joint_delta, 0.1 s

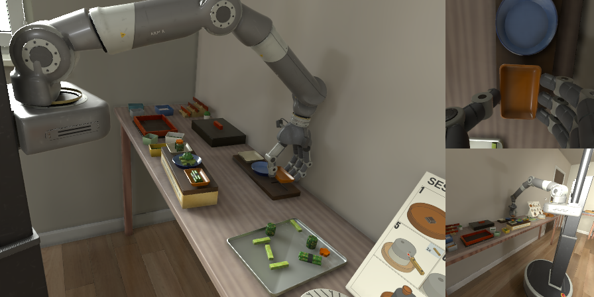R joints 29 67 10 62 -27 69 -17, 679 -259 78, -9 9 -99, 92 -37 -12, 56, tips 0 -41 176, 30 38 178, 0 38 178, -30 38 178. Torso joints 913. Base. Camera -198 -781 580, 67 62 -40, 70 -70 9

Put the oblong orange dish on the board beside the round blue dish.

R499497499504502494507486t500510498i500494499m500495499r500495499 B500500500
